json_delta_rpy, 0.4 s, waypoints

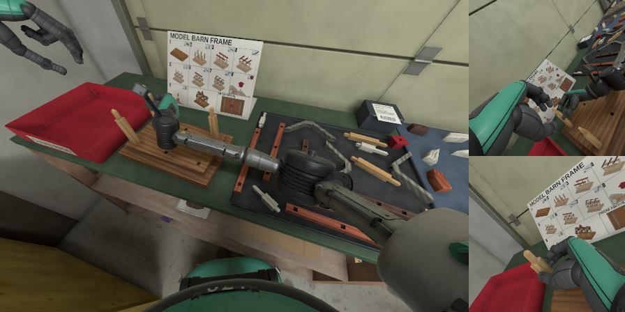R 627 230 139, 55 79 -27, 83 -56 3, 15, tips 16 38 125, 23 68 128, 5 68 129, -10 40 66, -21 39 59. L 533 318 302, 18 -29 -94, -48 81 -34, 27, tips 15 -26 125, 24 -68 125, 6 -68 126, -10 -40 66, -21 -39 60. Base. Camera 136 -7 443, 62 -6 -78, -8 -100 1

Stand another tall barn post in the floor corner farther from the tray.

{"right": {"position": {"x": 0.5, "y": 0.3, "z": 3.2}, "rotation": {"roll": 0.0, "pitch": 0.1, "yaw": 0.5}, "grip": 0.19, "thumb": {"thumb_x": -0.2, "thumb_y": -1.5, "thumb_z": -0.6}, "index": {"index_x": 0.1, "index_y": 2.5, "index_z": 0.1}, "middle": {"middle_x": 0.0, "middle_y": 2.0, "middle_z": -0.2}, "ring": {"ring_x": -0.1, "ring_y": 0.1, "ring_z": -0.5}, "little": {"little_x": -0.5, "little_y": 0.0, "little_z": -0.1}}, "left": {"position": {"x": 1.0, "y": 0.4, "z": -0.4}, "thumb": {"thumb_x": 0.3, "thumb_y": -0.1, "thumb_z": 0.0}, "index": {"index_x": 0.3, "index_y": -0.9, "index_z": 0.5}, "middle": {"middle_x": 0.2, "middle_y": -0.7, "middle_z": -0.1}, "little": {"little_x": 0.3, "little_y": 0.0, "little_z": 0.1}}, "base": {"forward": 0.1, "left": 0.2, "turn_left": 0.0}}
